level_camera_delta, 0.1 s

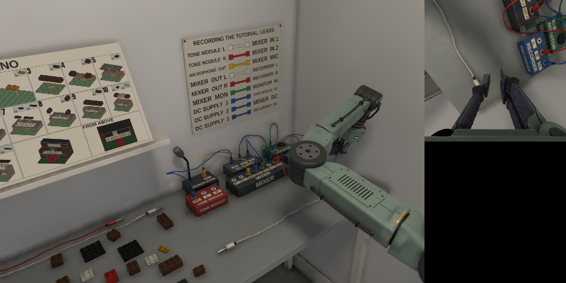R 420 577 1017, -20 94 26, -11 -29 95, 20. Base. Camera 706, -3 43 90, 100 8 0

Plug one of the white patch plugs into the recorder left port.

R518521482490475478499 B500500500
